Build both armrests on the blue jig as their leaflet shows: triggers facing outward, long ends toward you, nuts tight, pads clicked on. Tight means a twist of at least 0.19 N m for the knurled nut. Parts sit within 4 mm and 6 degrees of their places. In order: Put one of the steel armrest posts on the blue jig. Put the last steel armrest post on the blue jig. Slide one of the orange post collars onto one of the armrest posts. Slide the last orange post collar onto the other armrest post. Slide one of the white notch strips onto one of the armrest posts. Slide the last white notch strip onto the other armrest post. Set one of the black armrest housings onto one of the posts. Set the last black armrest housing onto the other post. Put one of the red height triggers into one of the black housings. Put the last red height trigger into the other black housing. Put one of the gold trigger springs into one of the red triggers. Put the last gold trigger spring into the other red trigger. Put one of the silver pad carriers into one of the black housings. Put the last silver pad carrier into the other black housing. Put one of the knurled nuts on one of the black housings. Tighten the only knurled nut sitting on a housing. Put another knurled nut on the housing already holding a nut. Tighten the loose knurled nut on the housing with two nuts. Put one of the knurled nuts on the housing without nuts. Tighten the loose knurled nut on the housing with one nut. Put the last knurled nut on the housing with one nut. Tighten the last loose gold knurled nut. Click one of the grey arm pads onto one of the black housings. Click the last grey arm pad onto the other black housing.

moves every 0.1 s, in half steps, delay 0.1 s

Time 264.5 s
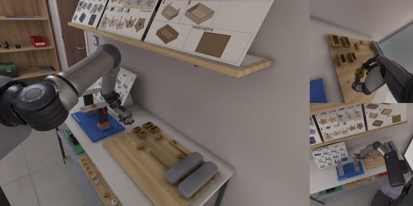C529 R469643450500600500598500480011t515522591i514554592m505538553r492536546e461542410

R476450516500402500500
R474448517499400498500
R473446520500400500500
R471446520500400500500
R469444521500400500500
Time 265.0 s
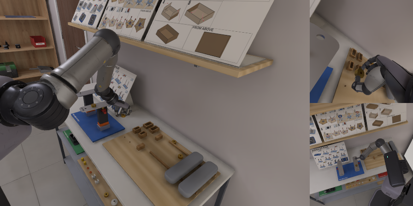C529 R465633454500600500591500541011t515522591i514554592m505538553r492536546e463530403

R467444521500402500500
R466444524500400500500
R464446525500400500500
R462446525502400499500
R460448526502402499500
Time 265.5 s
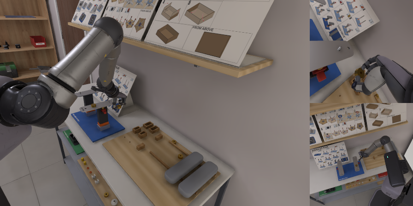C529 R459623459500600500545500589011t515522591i514554592m505538553r492536546e467521393

R459450528502402499500
R459454528500400500500
R460458526499400498500
R462462525500400500500
R463468523500400500500
